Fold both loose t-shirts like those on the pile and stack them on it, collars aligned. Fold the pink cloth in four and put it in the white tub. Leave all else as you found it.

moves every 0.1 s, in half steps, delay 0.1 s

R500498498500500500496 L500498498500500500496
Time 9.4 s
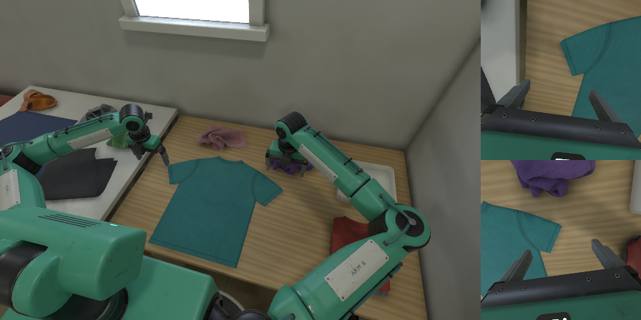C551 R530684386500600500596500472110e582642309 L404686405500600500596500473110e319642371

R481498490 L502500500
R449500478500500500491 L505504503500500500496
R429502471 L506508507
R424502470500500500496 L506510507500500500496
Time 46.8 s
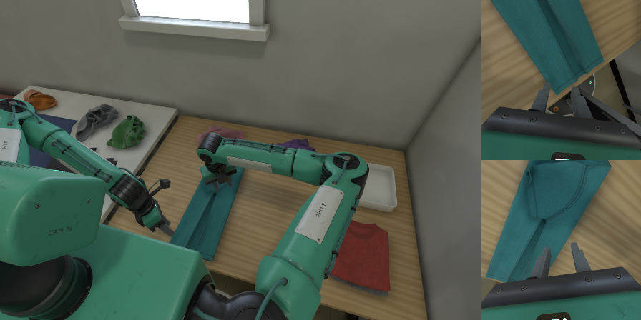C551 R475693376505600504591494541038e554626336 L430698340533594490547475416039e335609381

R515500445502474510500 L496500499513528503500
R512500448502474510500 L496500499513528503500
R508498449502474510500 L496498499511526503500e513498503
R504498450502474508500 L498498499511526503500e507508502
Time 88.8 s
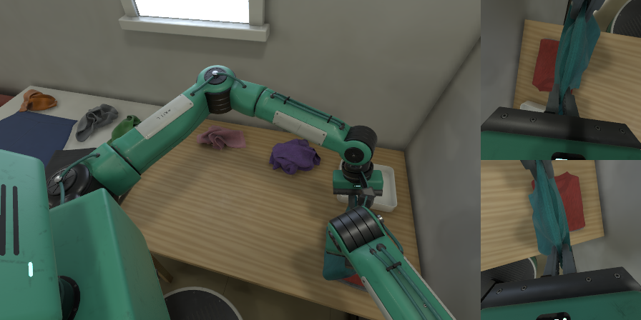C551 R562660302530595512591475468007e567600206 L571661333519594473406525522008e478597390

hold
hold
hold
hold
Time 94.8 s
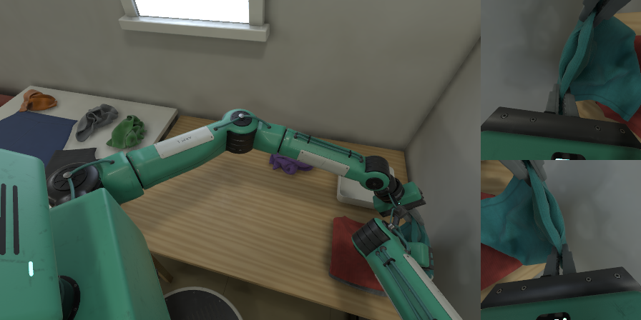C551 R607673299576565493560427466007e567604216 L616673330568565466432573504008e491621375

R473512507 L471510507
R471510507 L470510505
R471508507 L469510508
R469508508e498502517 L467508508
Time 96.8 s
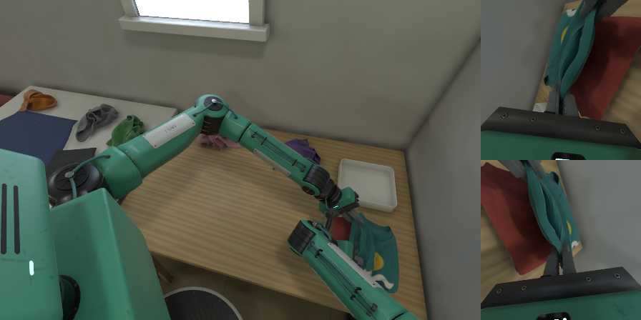C551 R575692308577563492557425467007e564617235 L584693340570563466434575503008e469625398

R482522502e493514520 L480520501
R482520502500500498500 L480520503
R483518504500500498500 L484518502500498498500
R484520502 L484522502499498496500
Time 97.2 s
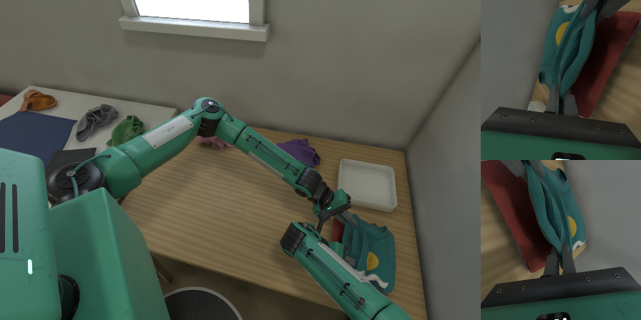C551 R571697310579561491556424467007e563620239 L580697341571562465435576502008e465629400

R488520501500500498500 L486520501499500496500
R490518501499500496500 L488516501
R492510500 L494508500500500498500
hold
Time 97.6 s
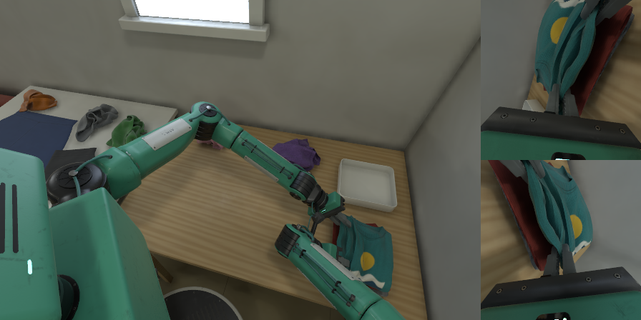C551 R569701310580560491554423467007e562624242 L578701342572560465436577502008e462634401

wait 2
R500498498
hold
R501498496 L499498496
R501498496
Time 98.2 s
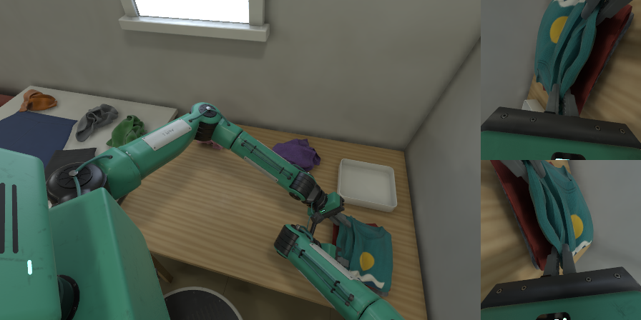C551 R569702310580560491554423467007e561625242 L578702342572560465437577501008e462634401

hold
hold
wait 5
R496500501 L494500500
R492500502500502498500 L492500502
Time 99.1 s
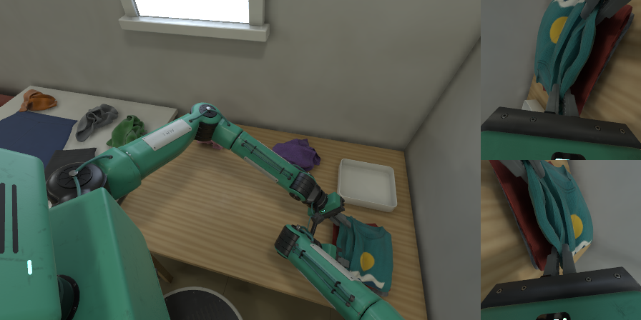C551 R569702310580560491554423467007e561625242 L578702341572560465437577501008e462634401

R491500504 L491500504500498498500
R491500504 L491500504
R491500504500500498500 L491502504500500498500
R490500502 L493500504499500496500
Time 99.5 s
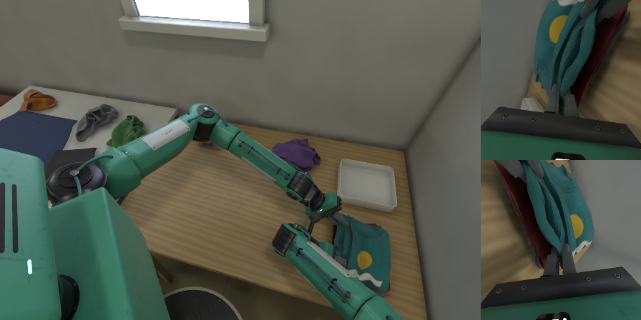C551 R567702311580559490553422467007e561626244 L576702343573559465437578501008e460636402

R490502502 L491500504
R493502504500502498500 L491500504
R493500504 L491500504
R493500504 L493500504501498498500
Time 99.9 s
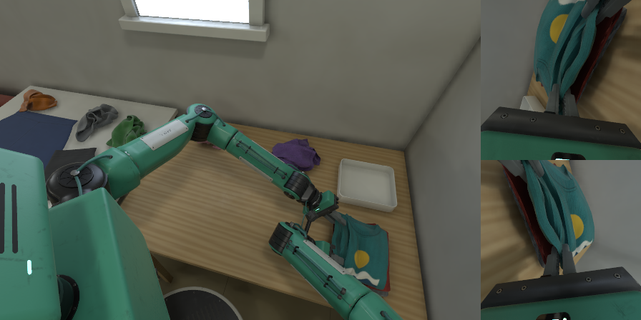C551 R566703312581558489552421467007e560627246 L575703344574558465438579500008e458637403

L494500501
R496498499
hold
hold
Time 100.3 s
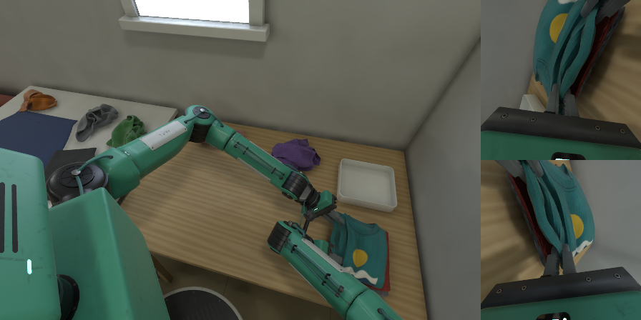C551 R565703313581558489552421467007e559627247 L574703345574558466439579500008e456638403

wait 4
R500498498500500498503 L500498498500500500505
R500498498500500498512 L500498498500500500511
L498496499
R498498499500500500509 L498496499500500500509
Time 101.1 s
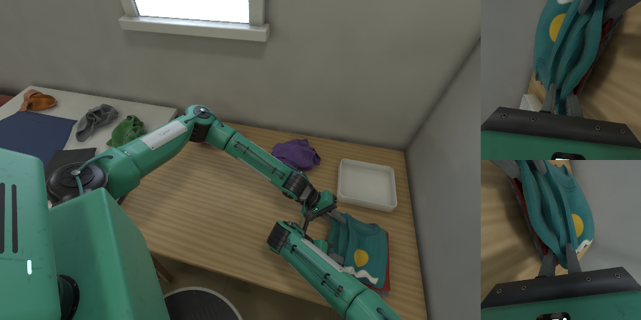C551 R565703313581557489552421468019e559627247 L574703345574558466439579500019e456638403

hold
L498500499
R494500500 L494498500
R488498501 L488496501
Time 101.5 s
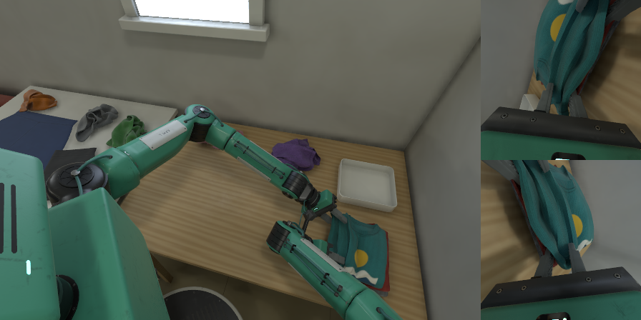C551 R565703313581557489552421468027e559627247 L574703345574558466439579500028e456638403

R478496503502500500503e495496514 L480494503
R472496505502500500503e492500518 L472494505498500499503
R469496508 L468494504
R467494508 L467496506
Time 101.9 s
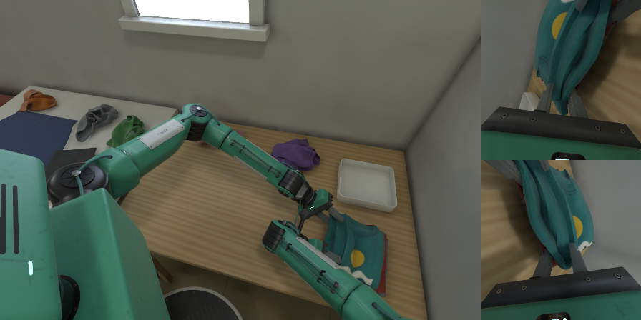C551 R561702314581557489551421467031e558627250 L570702346574557466439579500030e452638405

R467492506 L466494504
R467492506500500500503 L467492506500502502503
R468490506501498504500 L468490506503502505500
R470488505502498510500 L470488505504502509500
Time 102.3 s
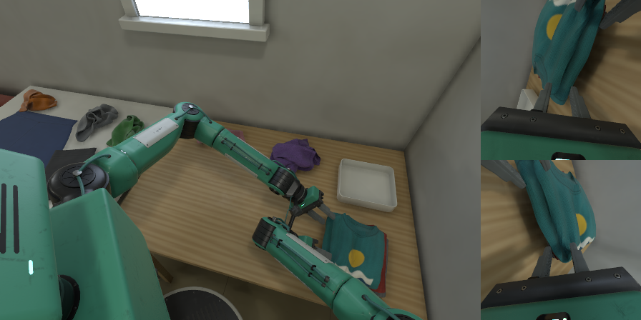C551 R554701316581557489551421467034e556629253 L563702348574557465439579500034e446638408

R472484505503498514500 L470486505503502512500
R473482507503498514503 L471480507503504514503
R473476509503496512500e502488500 L470476505503504514500
R471472509503496512500e500470508 L471472507505502513500
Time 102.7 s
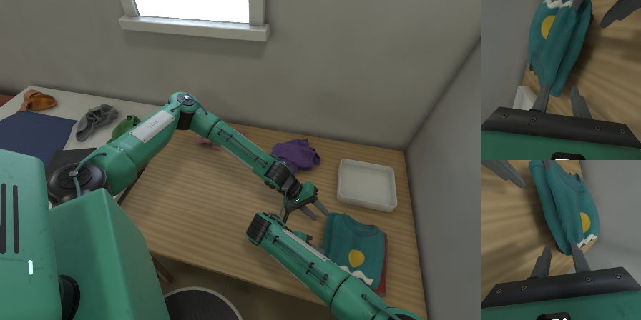C551 R548698318576564492558426466037e556628253 L557699350569564465433574503037e444629411

R471470507503498512500e501452512 L469470508503502514500
R471468507505498511503e499450513 L469468510503504512503e494452508
R471466509505498513500e501460506 L471464507503504512500
R471466509503498512500e500480502 L473466507505504511500
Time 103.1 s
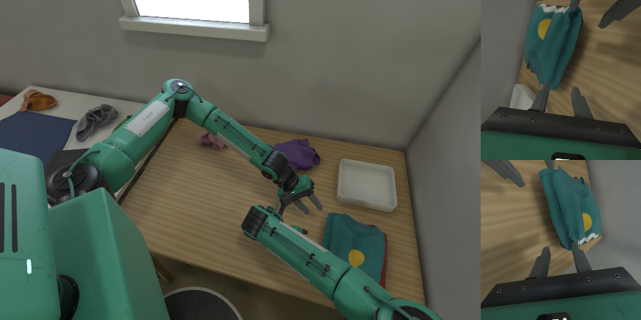C551 R542692321571570495565432466040e556620255 L551693353562571466426567506040e442619413

R483478504502498508500e501494498 L482478502502502508500
R494490500 L494490500501500504500
hold
hold
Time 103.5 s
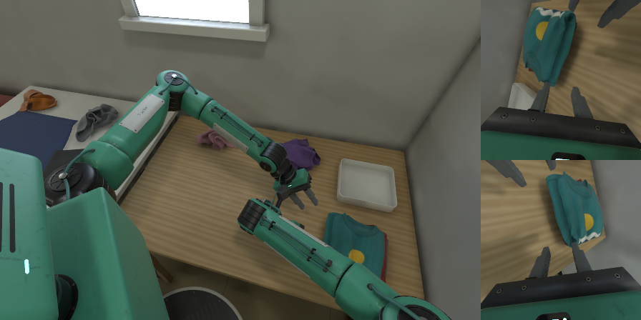C551 R538688322566575498570437466040e557617255 L547688354557575466423563508040e440614414

hold
hold
R519496487493490506503 L499494488497490505503
R540494478486478512505 L501492479494480510505
